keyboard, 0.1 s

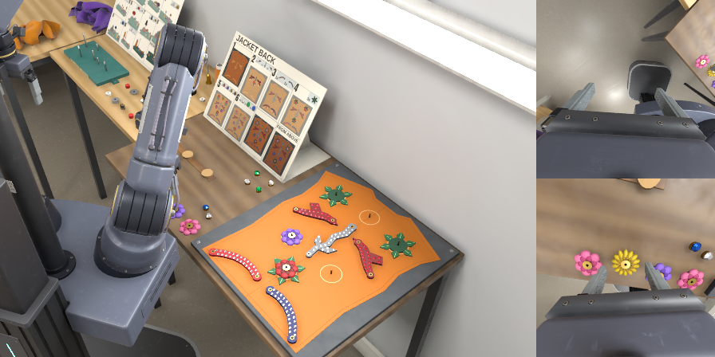R -291 1049 1118, 0 100 0, 80 0 -60, 68. L -668 827 1230, 0 100 0, 96 0 -29, 110. Base. Camera 1086, 0 68 74, 100 0 0

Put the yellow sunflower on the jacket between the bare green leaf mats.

R> f2
